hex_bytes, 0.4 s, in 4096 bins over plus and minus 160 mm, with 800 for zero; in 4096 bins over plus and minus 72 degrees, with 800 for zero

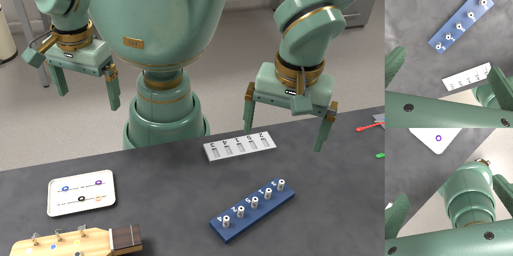R -204 452 572, 0 100 0, -93 0 37, 110. L 155 442 455, 0 100 0, -93 0 37, 110. Camera 663, 0 69 73, 100 0 0

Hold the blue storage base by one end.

8008009DB7F97F18010008108039E47FA7F2801000
